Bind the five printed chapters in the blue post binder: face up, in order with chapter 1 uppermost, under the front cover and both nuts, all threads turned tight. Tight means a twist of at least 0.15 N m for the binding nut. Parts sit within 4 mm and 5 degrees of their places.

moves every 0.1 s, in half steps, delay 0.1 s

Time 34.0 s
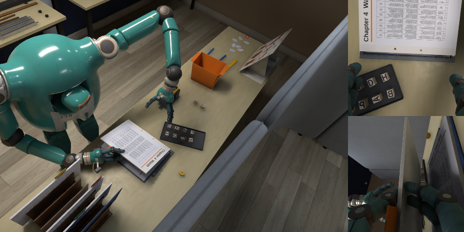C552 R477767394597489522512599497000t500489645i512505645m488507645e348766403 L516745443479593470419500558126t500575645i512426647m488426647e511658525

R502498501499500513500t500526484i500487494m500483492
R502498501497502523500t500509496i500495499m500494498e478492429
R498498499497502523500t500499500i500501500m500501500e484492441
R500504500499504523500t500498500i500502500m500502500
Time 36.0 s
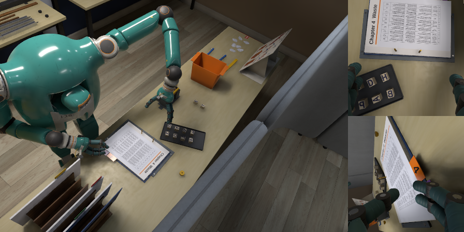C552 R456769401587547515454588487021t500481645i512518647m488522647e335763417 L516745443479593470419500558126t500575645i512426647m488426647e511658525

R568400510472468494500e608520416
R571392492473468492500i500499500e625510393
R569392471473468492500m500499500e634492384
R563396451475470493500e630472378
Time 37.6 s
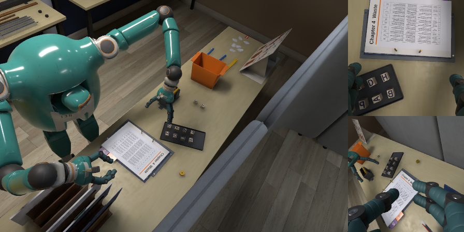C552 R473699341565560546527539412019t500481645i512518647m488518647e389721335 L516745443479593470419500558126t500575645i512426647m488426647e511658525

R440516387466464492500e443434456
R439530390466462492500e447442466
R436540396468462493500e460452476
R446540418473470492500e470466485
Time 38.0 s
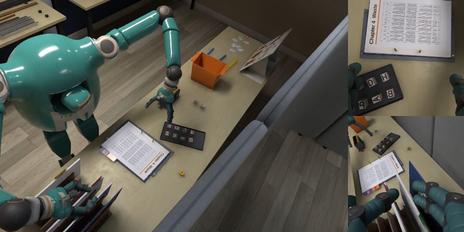C552 R460704316556568547552515416019t500481645i512518647m488518647e376706325 L516745443479593470419500558126t500575645i512426647m488426647e511658525

R460536446480478496500e474476491
R478524471488488497500e485488495
Re495496498
hold
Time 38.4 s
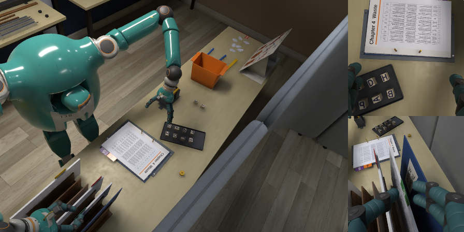C552 R453710305552572546563503423019t500481645i512518647m488518647e371700323 L516745443479593470419500558126t500575645i512426647m488426647e511658525

R502502501
Rt500501500i500499500m500499500
R499526502t500503499i500498499m500498499
R497560503t500501500i500499500m500499500
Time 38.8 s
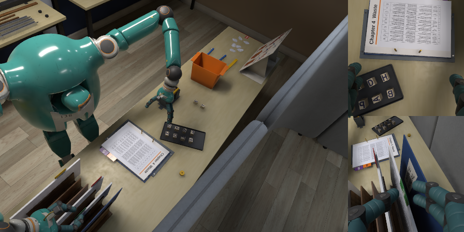C552 R453711305552572545563503423019t500482645i512517646m488518646e370700323 L516745443479593470419500558126t500575645i512426647m488426647e511658525

R495574502
R497564503
R497542501
R497524501t500501500i500499500m500499500
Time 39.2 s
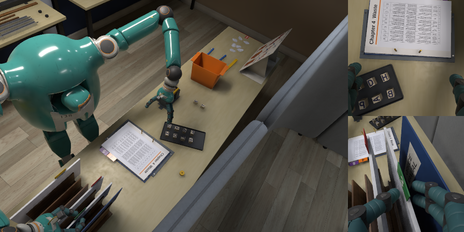C552 R452725306552572546563503423017t500482645i512517646m488517646e368708324 L516745443479593470419500558126t500575645i512426647m488426647e511658525

R499512502499500502500t500505500i500495500m500495500
hold
R500500500t500505500i500495500m500495500
Rt500499500i500495500m500495500
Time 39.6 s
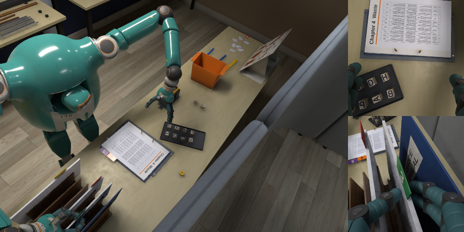C552 R452727306552573545563503423010t500486646i512513647m488513647e367710325 L516745443479593470419500558126t500575645i512426647m488426647e511658525

Rt500499500i500495500m500495500
Ri500495500m500495500
Ri500495500m500495500
Rt500503499i500499499m500498499
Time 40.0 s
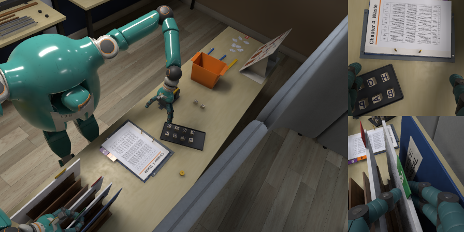C552 R452727306552573545563503423006t500485646i512507647m488509647e367710325 L516745443479593470419500558126t500575645i512426647m488426647e511658525

Rt500515493i500490495m500490495
Rt500527486i500482490m500481490
Rt500531481i500477487m500476486
Rt500529482
Ri500477487m500475486
Rt500528483
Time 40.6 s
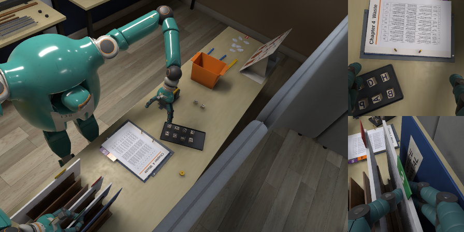C552 R452728306551573545563503423000t500489644i512505646m488507646e367710325 L516745443479593470419500558126t500575645i512426647m488426647e511658525

R505480498
R512456499502498501500
R527436512507492505500
R548428536513486510500
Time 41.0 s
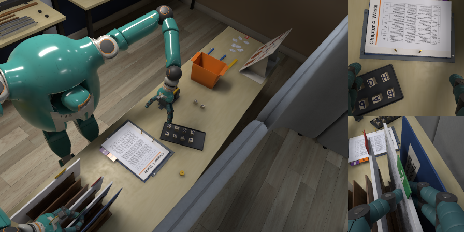C552 R454722306550573547564505424000t500489644i512505646m488507646e369707324 L516745443479593470419500558126t500575645i512426647m488426647e511658525

R564444563513484510500e571450503
R570476585509488508500e553478508
R570498594506494507500e544506515
R571500597503496503500e544514519
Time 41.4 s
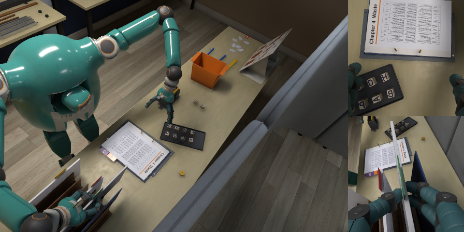C552 R467713321540572557571516431000t500489644i512505645m488506646e383698325 L516745443479593470419500558126t500575645i512426647m488426647e511659525

R571498597
R571498598
R571498598
R571500597
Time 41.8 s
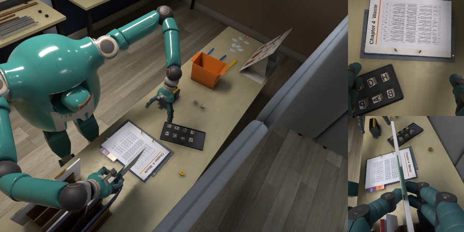C552 R482713343538572558572517432000t500489644i512505645m488506646e393701329 L516745443479593470419500558126t500575645i512426647m488426647e511658525

R569500596502500501500
R569500598504502502500
R552498595507512505500
R528500586511524509500
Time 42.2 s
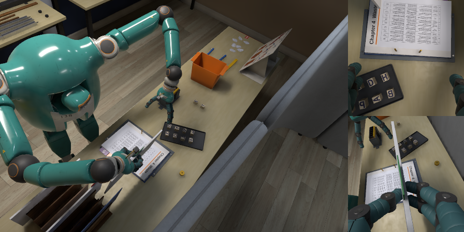C552 R497713365538571559571519432000t500489644i512505645m488506646e405702337 L516745443479593470419500558126t500575645i512426647m488426647e511658525

R495502567515536511500
R464502548517542512500
R445504535518546510500
R440506533520546509500
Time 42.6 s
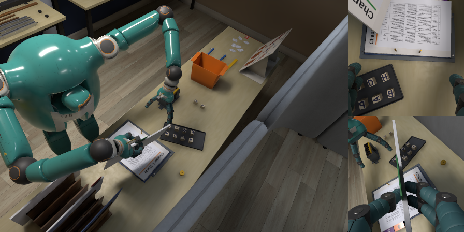C552 R494714378548569555548532418000t500489644i512504645m488506646e403710338 L516745443479593470419500558126t500575645i512426647m488426647e511658525

R440510533524544510500e440558498
R442516533528542510500
R442526533531538509500
R444534532534536506500
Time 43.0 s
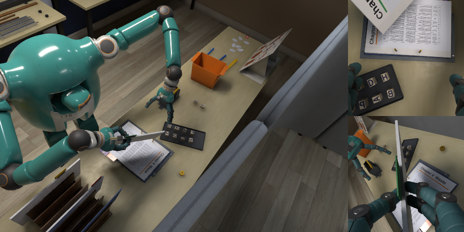C552 R481717385560563549518550415000t500488645i512504645m488506645e390722337 L516745443479593470419500558126t500575645i512426647m488426647e511658525

R448538530538532503500
R453544528541530501500t500530481i500480488m500477487
R459546524543526497500
R463548519543524492500
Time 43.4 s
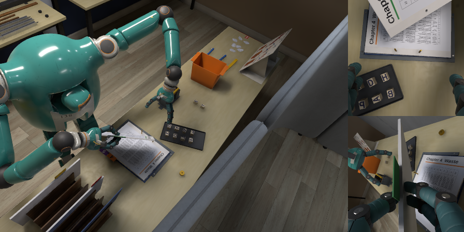C552 R471725391571550550498572431000t500488645i512503644m488506645e373739343 L516745443479593470419500558126t500575645i512426647m488426647e511658525

R468548514543524491500i500481490
R473550512544522489500
R477552512543522486500
R484552511543524486500
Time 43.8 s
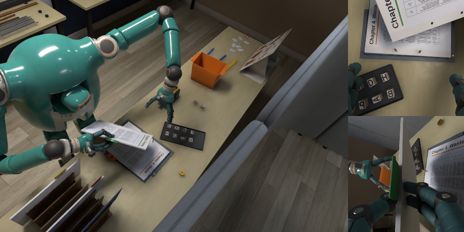C552 R465735394582528549494591459000t500488645i512503644m488506645e353755361 L516745443479593470419500558126t500575645i512426647m488426647e511658525

R499552513541526485500
R514554513538528484500
R537558510532530481500 L500500500
R560562507528534480500
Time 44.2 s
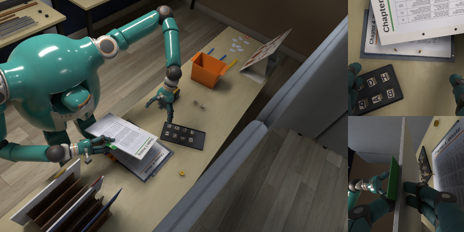C552 R466746395593505536500599488000t500488645i512503644m488506645e340762385 L516745443479593470419500558126t500575645i512426647m488426647e511658525

R559558504521528483500
R539548502510518487500
R519528497504510491500t500531480i500483491m500478488
R505510498502504496500
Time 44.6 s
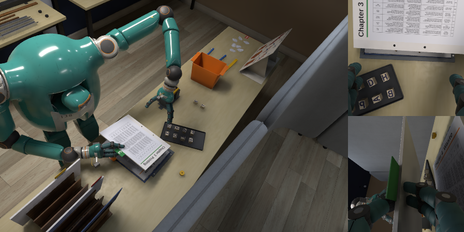C552 R477758395598491519509600500000t500487645i512503644m488506645e345765399 L516745443479593470419500558126t500575645i512426647m488426647e511658525

hold
hold
hold
hold
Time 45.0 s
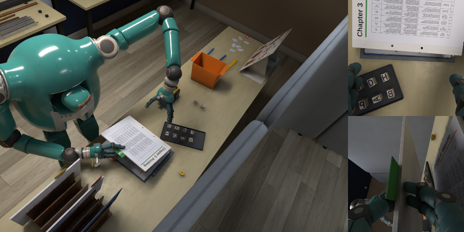C552 R477759395598490518510600499000t500487645i512503644m488506645e346765401 L516745443479593470419500558126t500575645i512426647m488426647e511658525

hold
R499496502
hold
hold
R503516499502496495500
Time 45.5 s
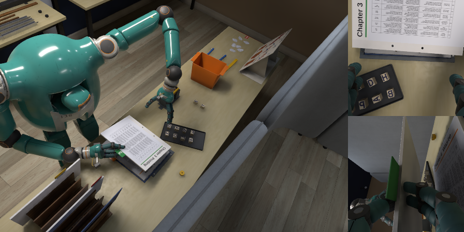C552 R477758395598490518510600499000t500488645i512503644m488506645e346765400 L516745443479593470419500558126t500575645i512426647m488426647e511658525

R505530498503492493500
R503524499t500532479i500484492
R500512500
hold
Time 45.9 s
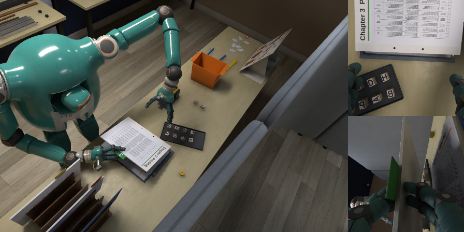C552 R478763395597488521512599500000t500488645i512503644m488506645e348766403 L516745443479593470419500558126t500575645i512426647m488426647e511658525

hold
hold
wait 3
R501500498
hold
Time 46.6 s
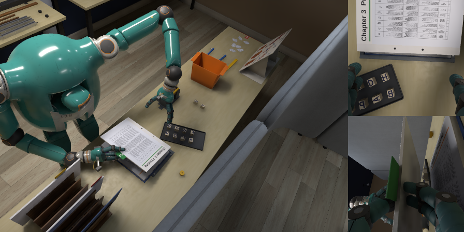C552 R478764395597488521512599501000t500488645i512503644m488506645e348766403 L516745443479593470419500558126t500575645i512426647m488426647e511658525

R500498500
hold
Rt500532478i500485493m500478489
R500502500
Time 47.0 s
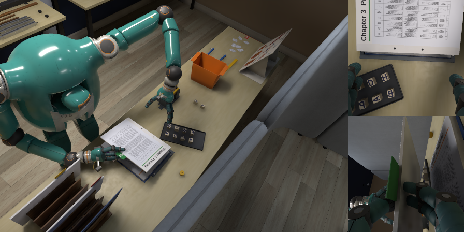C552 R478764395597488521512599500000t500488645i512503644m488506645e349766403 L516745443479593470419500558126t500575645i512426647m488426647e511658525

R499506502
R501508503498500499500
R502508501
R500506500497500501500
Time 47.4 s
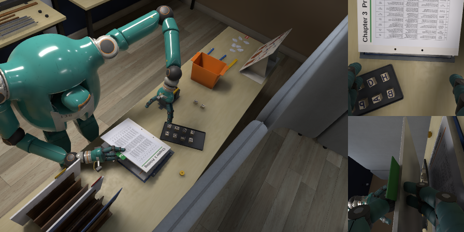C552 R478765395597488521512599499000t500488645i512503644m488506645e349766404 L516745443479593470419500558126t500575645i512426647m488426647e511658525

R500504500
hold
R500500500500500500500
hold
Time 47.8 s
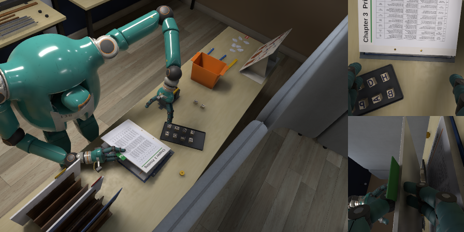C552 R478766395597490521511599498000t500488645i512503644m488506645e349766404 L516745443479593470419500558126t500575645i512426647m488426647e511658525

hold
R502498501500500511500t500526484i500489495m500483492
R499496502497502521500t500509496i500496499m500494498e479494434
R499494502497502523500t500499500i500501500m500501500e485494450
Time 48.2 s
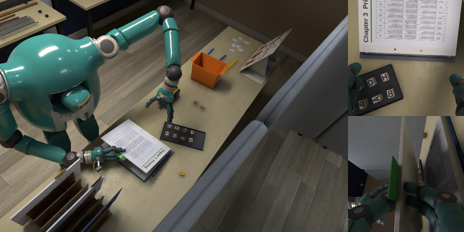C552 R478767395598496521505600497000t500488645i512504644m488506645e348766400 L516745443479593470419500558126t500575645i512426647m488426647e511658525

R502504501498504525500t500498500i500502500m500502500
R504516502499504532500t500497500i500503500m500503500
R504524500497506536500
R503524497497506536500m500502500
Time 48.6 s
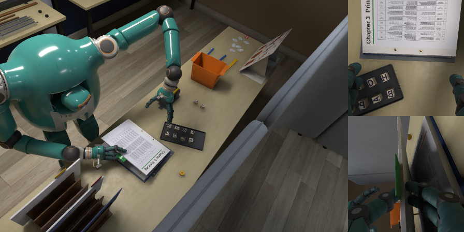C552 R478768395597516519485599495007t500485645i512508645m488510646e347765399 L516745443479593470419500558126t500575645i512426647m488426647e511658525

R503524497497506536500t500501499i500500499m500501499
R501522498496504533500t500499499i500504499m500504499
R481514498497504523500t500499500i500507500m500505500
R459506499497502512500t500498501i500508501m500506501
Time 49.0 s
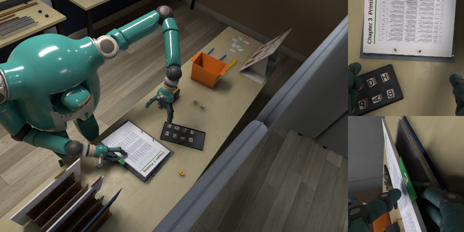C552 R478773395591539515461592493011t500484645i512511645m488513645e355766411 L516745443479593470419500558126t500575645i512426647m488426647e511658525

R444506499499500508500i500506501m500506501
R438506497499498508500m500507501
R442508499499498506500i500506502m500507501
R452506501500500504500m500507502
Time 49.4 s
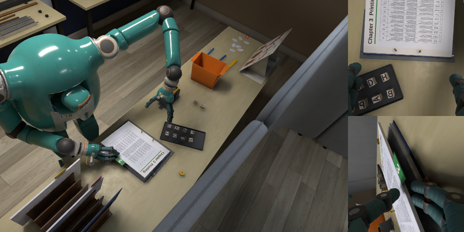C552 R467774394588545514456589493015t500482646i512516645m488514645e348765413 L516745443479593470419500558126t500575645i512426647m488426647e511658525

R468492503498500504500i500500501m500508502
R486472507497498503500t500499500i500499500m500510502
R515448515492490499500i500499500m500501500
R541430522483480495500m500498500e551510457
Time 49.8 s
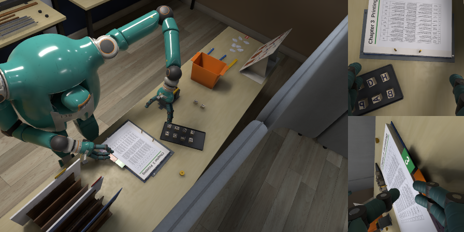C552 R462770395587547514453588491021t500482646i512518647m488522647e343764415 L516745443479593470419500558126t500575645i512426647m488426647e511658525

R554410521475470493500t500499500m500496500
R557394514468464493500
R550386496466462492500
R535384474466460492500e606474372
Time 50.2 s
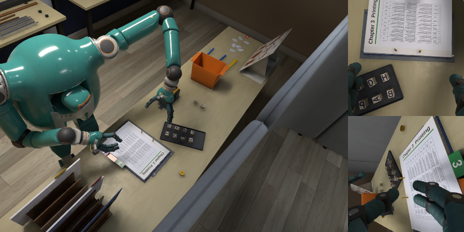C552 R472750400585547524463585463020t500481646i512518647m488518647e359766402 L516745443479593470419500558126t500575645i512426647m488426647e511658525

R512386447466460492500e587456357
R493390427465460491500
R478398416466460492500
R469408412466462492500
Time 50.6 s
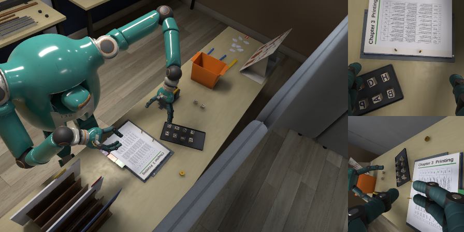C552 R473726388579550535484573433020t500481646i512518647m488518647e378757373 L516745443479593470419500558126t500575645i512426647m488426647e511658525

R454420410467462490500
R441432411466460492500
R424448410466460492500e446430404
R411466413468462493500e414434412
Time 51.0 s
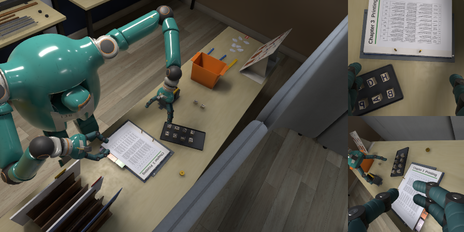C552 R462710369571556543510552415020t500481646i512518647m488518647e380742349 L516745443479593470419500558126t500575645i512426647m488426647e511658525

R402484420468464493500e391440430
R397498427468464493500e386448452
R394510428470464494500e381452472
R399522427470464494500e383452484
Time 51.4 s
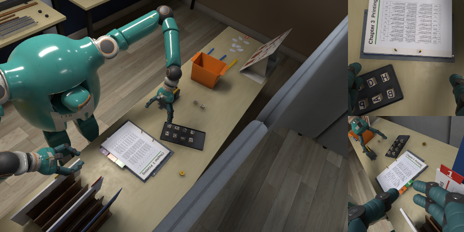C552 R440708351562563546536530411020t500481646i512518647m488518647e358729334 L516745443479593470419500558126t500575645i512426647m488426647e511658525

R404532425470462494500e389452495
R412542427470464494500e407460503
R434540441476472496500e433470508
R459534460484480497500e455474504
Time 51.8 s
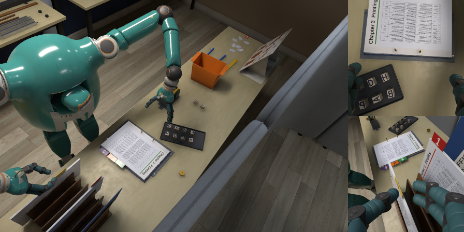C552 R420716335554570546558508419020t500481646i512518647m488518647e335719332 L516745443479593470419500558126t500575645i512426647m488426647e511658525

R481518479490490498500e475480502
hold
hold
hold
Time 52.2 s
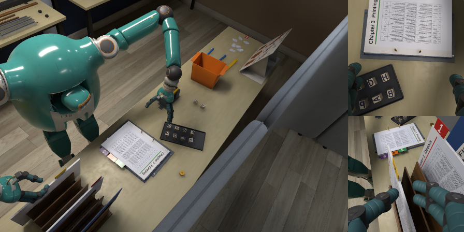C552 R417719331552572545563503423020t500481646i512518647m488518647e328715333 L516745443479593470419500558126t500575645i512426647m488426647e511658525

hold
hold
R498532505t500501500i500499500m500499500
R494564508
R493570506
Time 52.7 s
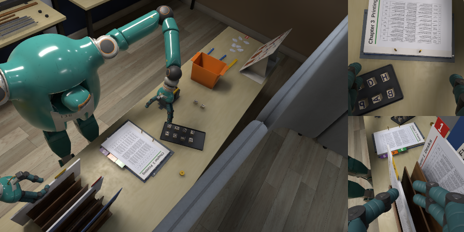C552 R417721331552572545563503423020t500481646i512518647m488518647e328717334 L516745443479593470419500558126t500575645i512426647m488426647e511658525

R497556503
R497538503
R499522502t500505500i500495500m500495500
R499508502m500494500
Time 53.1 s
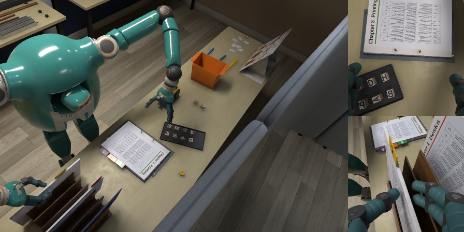C552 R416734332552572545563503422018t500482646i512517647m488517647e325723338 L516745443479593470419500558126t500575645i512426647m488426647e511658525

Rt500505500i500494500m500494500
Rt500505500i500494500m500494500
Rt500506500i500494500m500494500
Rt500500499i500494500m500494500
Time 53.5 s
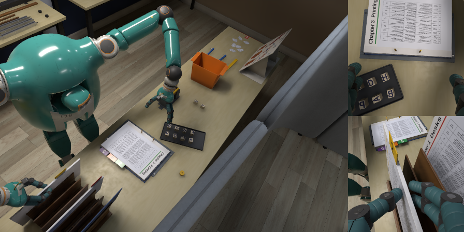C552 R416735333552572545563503422007t500487646i512511647m488511647e324723339 L516745443479593470419500558126t500575645i512426647m488426647e511658525

Rt500503499i500499500m500497499
Rt500515493i500491495m500489494
Rt500527485i500483490m500481489
Rt500533479i500477486m500474485
